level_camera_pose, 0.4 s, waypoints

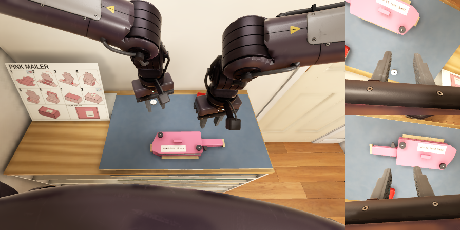R 118 434 246, 0 100 0, -98 0 -21, 36. L -56 435 310, -1 100 0, -95 0 -31, 36. Base. Camera 737, 0 84 54, 100 0 0
R529609311500600500402500479036 L486609327499600500405500469036 B500500500

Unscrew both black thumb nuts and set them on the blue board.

R529632312 L486632327499600500405499469036
